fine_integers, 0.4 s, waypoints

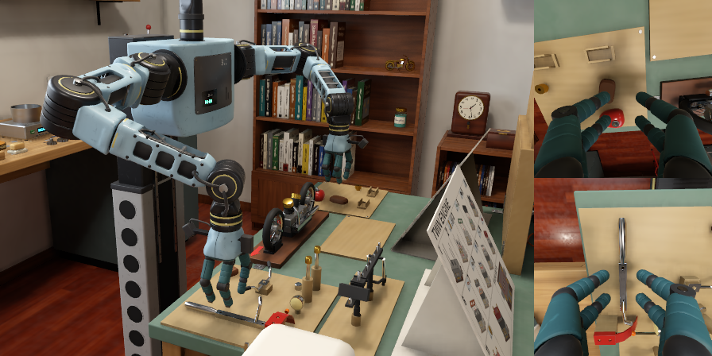R 375 -441 864, 0 0 -100, 0 100 0, 35, tips 19 -25 131, 19 26 131, -19 26 131, -19 -26 131. L 379 268 904, 2 3 -100, -13 -99 -3, 32, tips 19 24 131, 19 -24 131, -19 -25 131, -19 25 131. Base. Camera 803 -1242 1370, -38 88 -29, 91 40 2
37505,-44148,86426,78,31409,30,3475,1858,-2541,13100,1857,2554,13109,-1857,2581,13115,-1857,-2563,13126,37900,26808,90370,-31034,1970,-237,3247,1864,2429,13129,1857,-2438,13117,-1857,-2470,13106,-1857,2501,13076,0,0,0

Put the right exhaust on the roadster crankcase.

37522,-44168,86430,79,31409,17,3426,1858,-2476,13120,1857,2549,13123,-1857,2586,13111,-1857,-2604,13120,37701,30910,85741,-31329,2263,68,3274,1863,2449,13133,1857,-2443,13161,-1857,-2501,13053,-1857,2511,13070,20,-7,-2
